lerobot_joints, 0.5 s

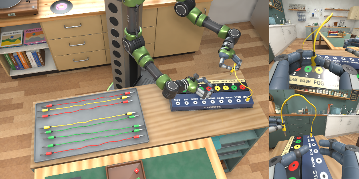R joints 26 -9 95 80 -87 -3, 548 -217 133, 93 35 -14, 37 -92 11, 23, tips 0 -20 130, 12 19 130, -12 20 130. L joints -7 11 75 83 -84 -1, 602 -55 151, 61 -78 -13, -79 -61 -6, 3, tips 0 9 125, 12 -11 131, -12 -12 130. Torso joints 617. Base. Camera 609 -1138 1269, -30 51 -81, 87 50 0
{"right_j1.pos": 26.0, "right_j2.pos": -8.9, "right_j3.pos": 95.2, "right_j4.pos": 79.9, "right_j5.pos": -86.6, "right_j6.pos": -2.8, "right_grip.pos": 18, "right_thumb_x.pos": 0.0, "right_thumb_y.pos": -20.2, "right_thumb_z.pos": 129.5, "right_index_x.pos": 11.5, "right_index_y.pos": 19.2, "right_index_z.pos": 130.4, "right_middle_x.pos": -11.5, "right_middle_y.pos": 19.6, "right_middle_z.pos": 130.5, "left_j1.pos": -7.5, "left_j2.pos": 10.5, "left_j3.pos": 75.2, "left_j4.pos": 82.6, "left_j5.pos": -84.4, "left_j6.pos": -1.4, "left_grip.pos": 3, "left_thumb_x.pos": 0.0, "left_thumb_y.pos": 9.2, "left_thumb_z.pos": 125.0, "left_index_x.pos": 11.5, "left_index_y.pos": -10.7, "left_index_z.pos": 130.6, "left_middle_x.pos": -11.5, "left_middle_y.pos": -11.9, "left_middle_z.pos": 130.4, "t1.pos": 616.8, "forward.pos": 0.0, "left.pos": 0.0, "turn_left.pos": 0.0}

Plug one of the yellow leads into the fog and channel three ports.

{"right_j1.pos": 35.4, "right_j2.pos": -17.6, "right_j3.pos": 107.6, "right_j4.pos": 80.1, "right_j5.pos": -92.0, "right_j6.pos": -0.7, "right_grip.pos": 18, "right_thumb_x.pos": 0.0, "right_thumb_y.pos": -20.2, "right_thumb_z.pos": 129.6, "right_index_x.pos": 11.5, "right_index_y.pos": 19.1, "right_index_z.pos": 130.5, "right_middle_x.pos": -11.5, "right_middle_y.pos": 19.5, "right_middle_z.pos": 130.6, "left_j1.pos": -13.6, "left_j2.pos": 16.2, "left_j3.pos": 59.9, "left_j4.pos": 85.0, "left_j5.pos": -77.2, "left_j6.pos": -10.4, "left_grip.pos": 0, "left_thumb_x.pos": 0.0, "left_thumb_y.pos": -7.2, "left_thumb_z.pos": 113.2, "left_index_x.pos": 11.5, "left_index_y.pos": 5.9, "left_index_z.pos": 120.3, "left_middle_x.pos": -11.5, "left_middle_y.pos": 5.3, "left_middle_z.pos": 119.9, "t1.pos": 616.8, "forward.pos": 0.0, "left.pos": 0.0, "turn_left.pos": 0.0}
